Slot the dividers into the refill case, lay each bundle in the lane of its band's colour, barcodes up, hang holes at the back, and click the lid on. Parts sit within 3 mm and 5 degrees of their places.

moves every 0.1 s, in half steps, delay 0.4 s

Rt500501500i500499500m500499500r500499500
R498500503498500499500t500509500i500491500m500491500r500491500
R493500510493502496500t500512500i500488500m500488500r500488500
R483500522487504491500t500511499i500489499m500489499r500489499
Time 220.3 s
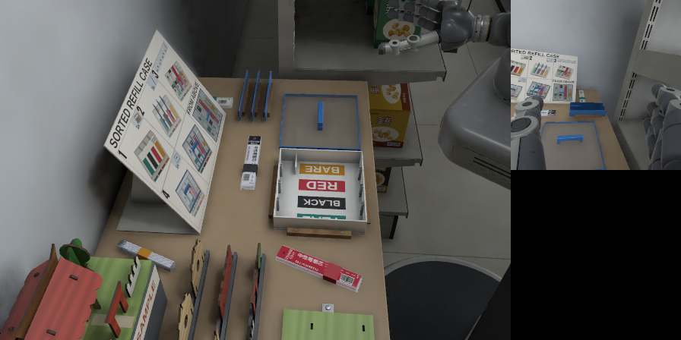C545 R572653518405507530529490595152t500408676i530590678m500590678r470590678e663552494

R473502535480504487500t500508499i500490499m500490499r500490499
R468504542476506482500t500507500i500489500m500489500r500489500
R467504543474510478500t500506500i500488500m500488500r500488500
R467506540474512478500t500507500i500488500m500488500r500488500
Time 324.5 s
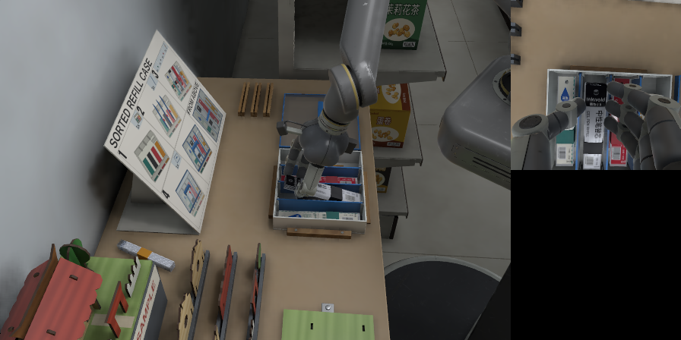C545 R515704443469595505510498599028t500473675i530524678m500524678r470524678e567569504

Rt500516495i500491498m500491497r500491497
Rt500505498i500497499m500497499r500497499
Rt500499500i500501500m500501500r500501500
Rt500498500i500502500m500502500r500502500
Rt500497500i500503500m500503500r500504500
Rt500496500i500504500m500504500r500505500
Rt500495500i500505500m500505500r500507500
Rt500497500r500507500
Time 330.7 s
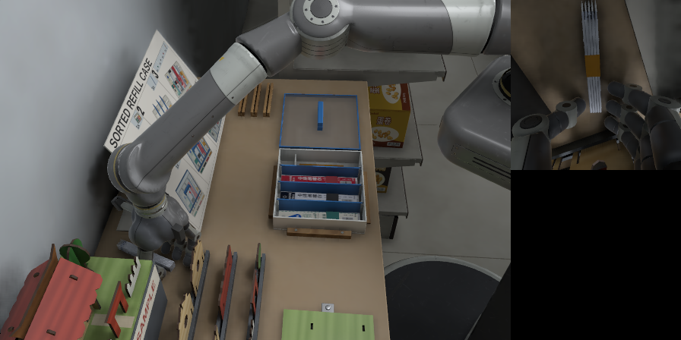C545 R443717401500600500555500584029t500473676i530526678m500526678r470526678e521610448

Rt500505500i500494500m500495500r500495500
Rt500505500i500495500m500496500r500495500
Rt500505500i500496500r500495500
Rt500503499i500499499m500498499r500499499
Rt500508496i500497498m500495497r500497498
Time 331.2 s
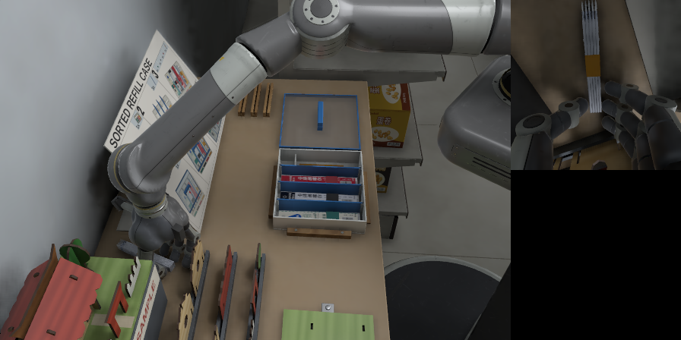C545 R443717401500600500555500584019t500477676i530521678m500519678r470521678e522610448

Rt500512495i500495498m500493497r500495498
R500490500r500496498
R500476500i500495498m500491497r500497499
R500454500
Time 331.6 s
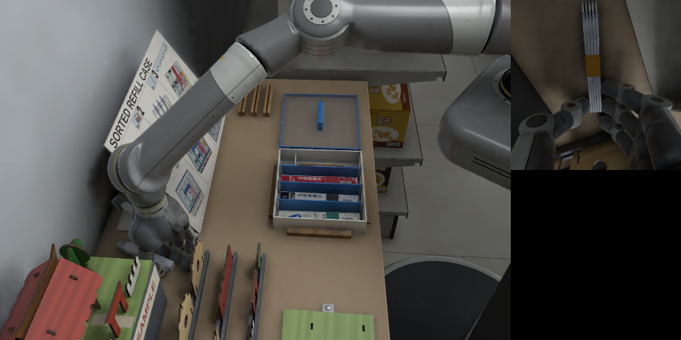C545 R444717401500600500555500584015t500479676i530516678m500518678r470516678e522610448

R500436500i500494498m500489496r500498500
R500426500
R502424501
R502422501500498500500e509460513
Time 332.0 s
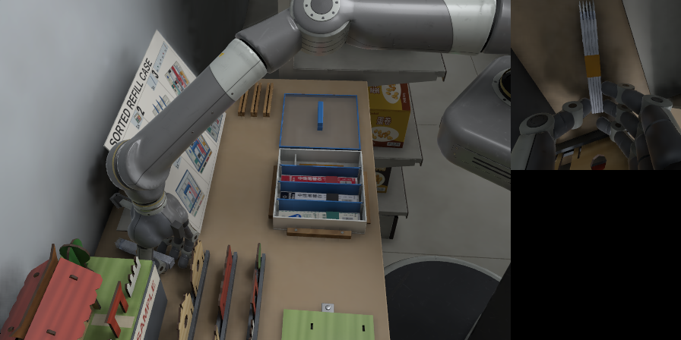C545 R443713401500600500555499584013t500482675i530515677m500519678r470512676e522609448

R503424502499496502500
R516438513498484506500t500508497i500496499m500490497r500501500
R528450523500468514500
R539466535500452522500t500507498
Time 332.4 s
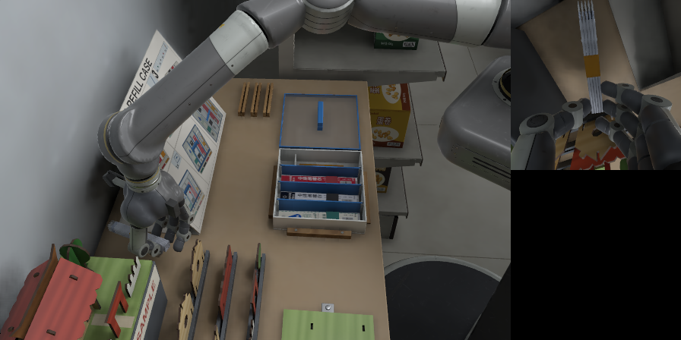C545 R443697401500600500555500584013t500482675i530515677m500519678r470510676e523599451

R548478540503444525500
R554488545507438526500e557466599
R556490546511434526500e561478597
R558492547516432527500i500497499m500491497e564482589
